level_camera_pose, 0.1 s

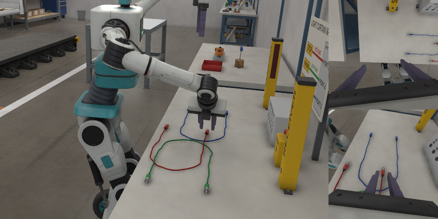R 189 526 1295, 13 76 63, 98 0 -21, 32. L 187 246 1807, 0 100 0, 0 0 -100, 128. Base. Camera 573, 2 34 94, 100 -5 0
R547631574513576563598500479032 L547562702500600500500500400128 B500500500

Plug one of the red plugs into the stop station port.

R548635578514577563598500478032
